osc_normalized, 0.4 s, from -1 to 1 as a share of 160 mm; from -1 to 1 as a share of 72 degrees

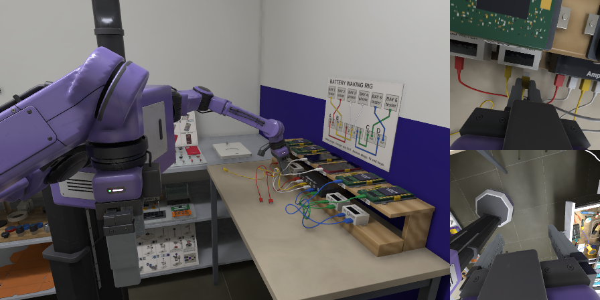R 279 -360 315, 0 0 -100, 42 -91 0, 94. L 463 606 69, 27 14 -95, 45 -89 0, 16. Base. Camera 479 -656 556, -22 93 -30, 97 22 -1

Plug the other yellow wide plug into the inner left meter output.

[0.000, 0.000, 0.000, 0.000, 0.000, 0.000, -1.00, 0.000, 0.000, 0.000, 0.000, 0.000, 0.000, 1.00, 0.000, 0.000, 0.000]
